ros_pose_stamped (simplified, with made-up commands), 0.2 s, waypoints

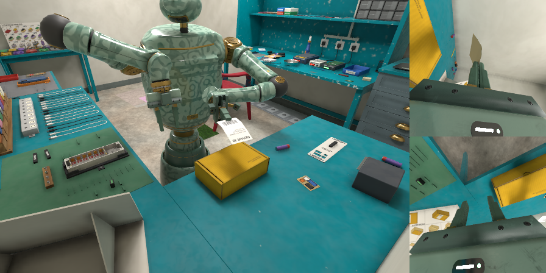R 429 -191 196, 34 1 -94, 1 100 1, 44. L 502 -2 215, 98 -21 0, 0 0 100, 0. Base. Camera 1101 -357 578, -77 35 -53, 41 91 -1
right_pose: {position: {x: 0.4287, y: -0.1913, z: 0.1962}, orientation: {x: 0.006, y: 0.985, z: 0.005, w: 0.171}}
right_gripper: {position: 0.0437}
left_pose: {position: {x: 0.5021, y: -0.0016, z: 0.2153}, orientation: {x: 0.550, y: 0.444, z: 0.447, w: 0.548}}
left_gripper: {position: 0.0002}
base: {forward: 0.0000, left: 0.0000, turn_left: 0.000}

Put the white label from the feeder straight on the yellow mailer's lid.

right_pose: {position: {x: 0.4289, y: -0.1910, z: 0.1961}, orientation: {x: 0.006, y: 0.985, z: 0.005, w: 0.170}}
left_pose: {position: {x: 0.5025, y: -0.0007, z: 0.2147}, orientation: {x: 0.549, y: 0.444, z: 0.447, w: 0.549}}
left_gripper: {position: 0.0001}
base: {forward: 0.0000, left: -0.0001, turn_left: 0.000}
